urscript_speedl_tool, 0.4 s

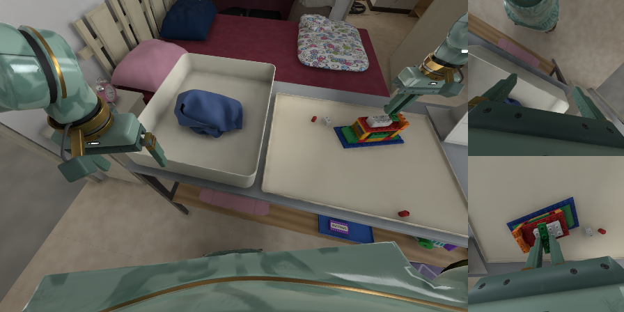R 488 373 387, 0 100 -1, -100 0 4, 15. L -213 316 170, 0 100 0, -100 0 -8, 110. Base. Camera 511, 0 86 51, 100 0 0

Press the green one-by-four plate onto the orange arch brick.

speedl(in_tool([-0.022, -0.134, 0.024, 0.00, -0.01, -0.27]), a=5) # right
rq_move(237) # right
speedl(in_tool([0.000, 0.000, 0.000, 0.00, 0.00, 0.00]), a=5) # left
rq_move(0) # left
set_base([0.000, 0.000, 0.000])
